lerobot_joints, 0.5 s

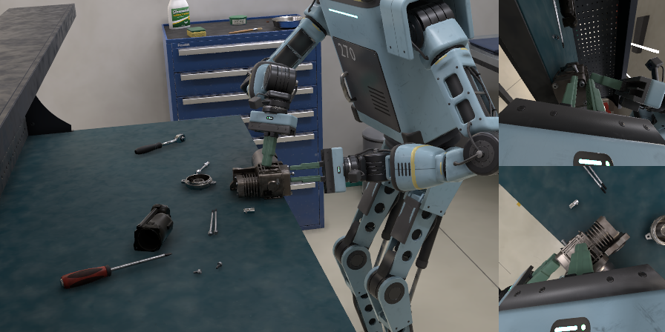R joints 67 1 -72 100 -147 90 36, 411 125 91, 32 30 -90, 72 -70 2, 0. L joints 7 44 -55 121 -87 -50 -6, 353 163 61, 97 -23 0, -9 -37 93, 18. Torso joints 468. Base. Camera 959 1721 697, -28 -90 -34, -95 32 -5
{"right_j1.pos": 66.9, "right_j2.pos": 1.0, "right_j3.pos": -71.7, "right_j4.pos": 99.9, "right_j5.pos": -147.3, "right_j6.pos": 89.6, "right_j7.pos": 35.8, "right_grip.pos": 0, "left_j1.pos": 6.9, "left_j2.pos": 44.4, "left_j3.pos": -54.9, "left_j4.pos": 121.4, "left_j5.pos": -86.9, "left_j6.pos": -50.0, "left_j7.pos": -6.1, "left_grip.pos": 16, "t1.pos": 468.0, "forward.pos": 0.0, "left.pos": 0.0, "turn_left.pos": 0.0}

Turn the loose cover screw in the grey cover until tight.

{"right_j1.pos": 66.5, "right_j2.pos": 0.9, "right_j3.pos": -72.2, "right_j4.pos": 98.8, "right_j5.pos": -147.4, "right_j6.pos": 89.0, "right_j7.pos": 35.5, "right_grip.pos": 0, "left_j1.pos": 5.7, "left_j2.pos": 43.6, "left_j3.pos": -53.1, "left_j4.pos": 121.3, "left_j5.pos": -88.2, "left_j6.pos": -48.9, "left_j7.pos": 60.6, "left_grip.pos": 16, "t1.pos": 466.9, "forward.pos": 0.0, "left.pos": 0.0, "turn_left.pos": 0.0}
